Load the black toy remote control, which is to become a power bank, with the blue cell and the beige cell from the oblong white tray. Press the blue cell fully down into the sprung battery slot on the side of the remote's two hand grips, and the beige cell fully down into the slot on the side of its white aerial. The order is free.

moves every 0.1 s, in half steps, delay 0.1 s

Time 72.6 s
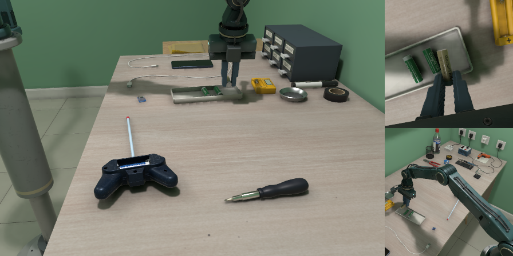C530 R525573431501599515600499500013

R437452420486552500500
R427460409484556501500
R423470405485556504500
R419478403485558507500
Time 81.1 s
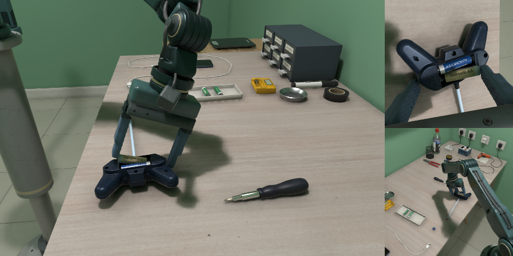C530 R481577350464592483410461479088

hold
hold
hold
R500500500
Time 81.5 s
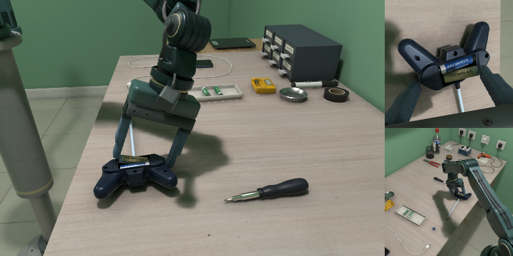C530 R481577350465592483410462478085

hold
hold
R500502500500500497500
R500502500501500496494
R500502500502500494500
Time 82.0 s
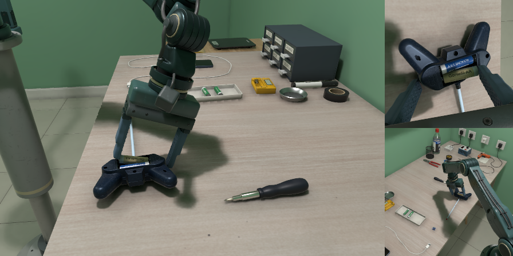C530 R481577350466592483410463478083

R500502500502500494500
R501504498503500492500
R500504500503498492500
R500504500501498491500
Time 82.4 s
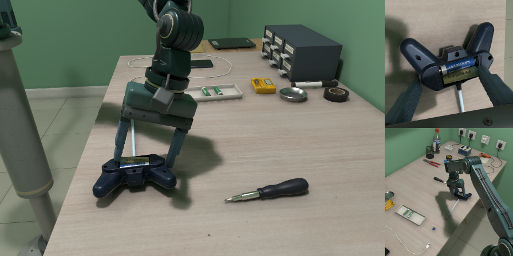C530 R481577350470594485408468477081

R500504500501500491500
R500504500503500492506
R502504501502500494500
R502504501502500494500
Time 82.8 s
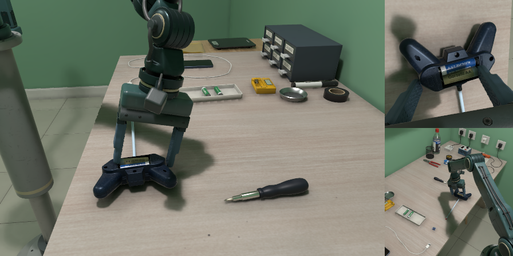C530 R481578350476596486407473477081

R500506500502500494500
hold
hold
hold
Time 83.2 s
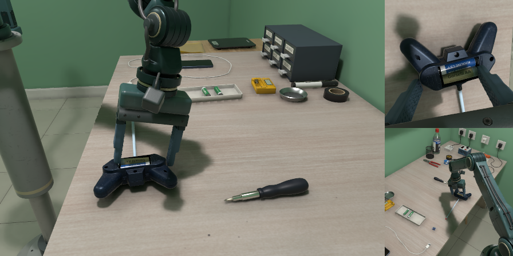C530 R481577350478597487406475476081

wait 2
R500506500499500504500
R500504500498500506515
R500504500499500504500
hold
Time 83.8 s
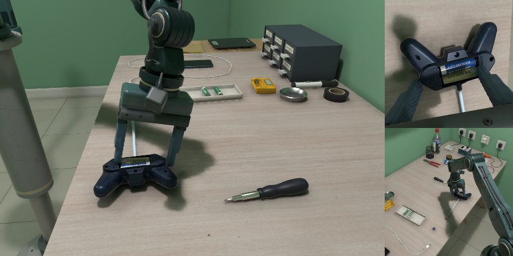C530 R481577350476596486407473476081

R498502499
R500496500
R500480500
R500464500
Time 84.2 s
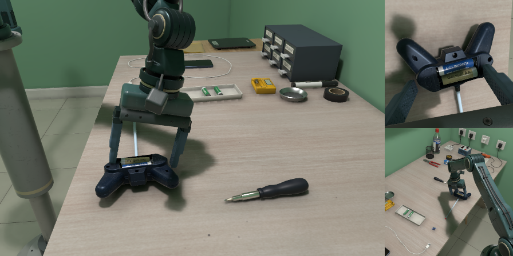C530 R481577350475596486407472476096

R495458497503500490500
R489462495505500479500
R481470492507500473500
R481480492508500471474
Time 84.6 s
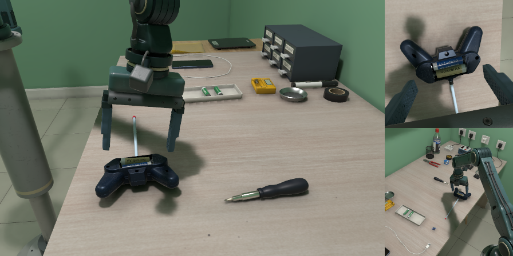C530 R480569349485598488405482476096

R481486492507500476500
R483492493506500482500
R491496496503500490500
R497498498
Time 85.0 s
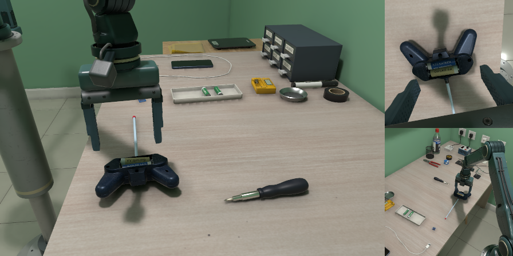C530 R476566348502600493403500475070

hold
hold
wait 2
R506506502498502506530
R511514505496502512500
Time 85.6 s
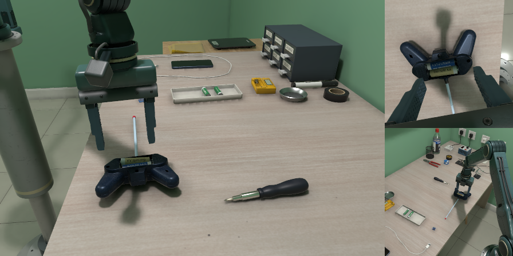C530 R476566348502600493403500475070

R516520509496502519500
R518522506495504524500
R521524508494504525500
R519524508494504525500
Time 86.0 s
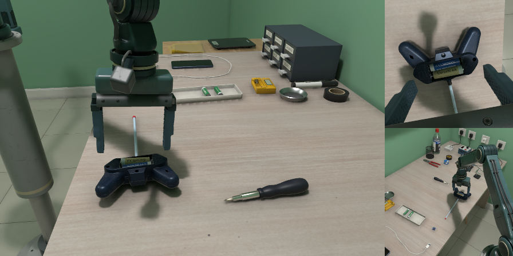C530 R479570349489599490403487478100

R514524505494504523500
R509522504494502518500
R505518503497502510500
R502514501
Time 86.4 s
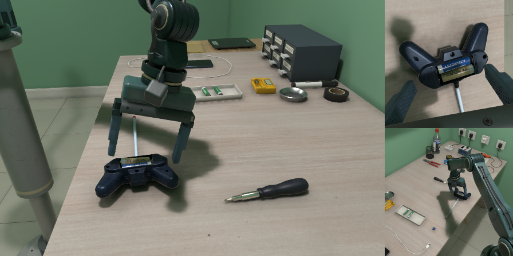C530 R482575350471595486407469481100

R498510499
R500506500
hold
hold
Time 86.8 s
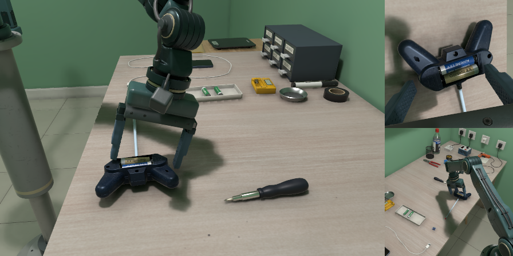C530 R482577350470595487407468482100

R500500500500498500484
hold
hold
hold
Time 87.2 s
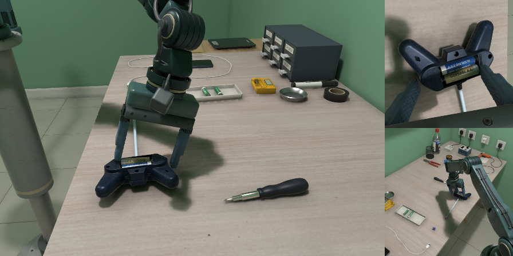C530 R482577350471595486407468481084

hold
hold
R500500500500502500495
hold
hold
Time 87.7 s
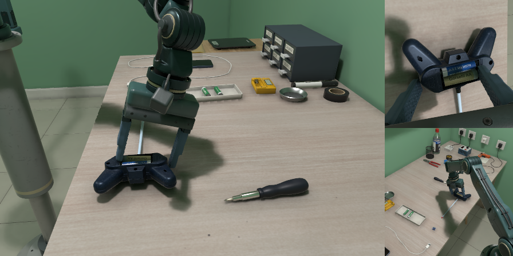C530 R482577350470595487407468482082

hold
hold
R500502500500498500494
R501502498500498497500
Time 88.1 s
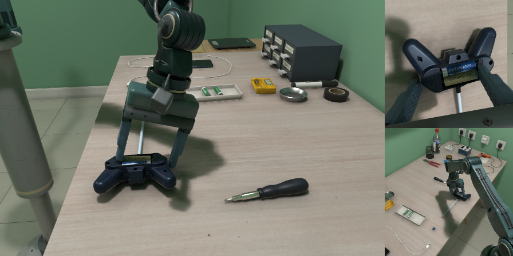C530 R482577350471595487407468482078

R500502500501500496500
R500502500502500494500
R500504500502500494500
R500506500502500494500
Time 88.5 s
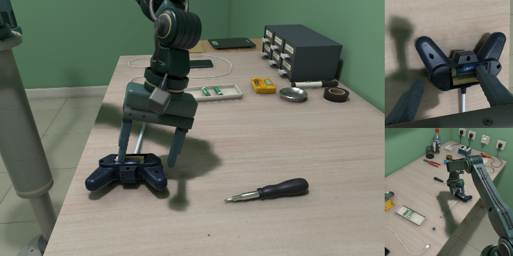C530 R482577350474596487406471481076

R500506500502500494500
R500506500502498494500
hold
R500508500500500497500
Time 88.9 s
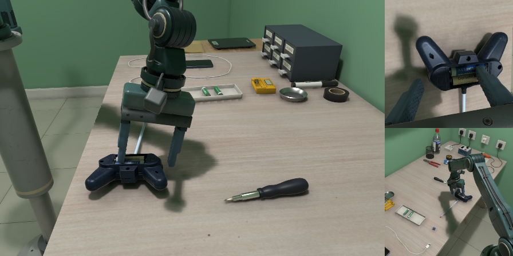C530 R482577350477596488405475480076

hold
hold
R500502500
R500494500
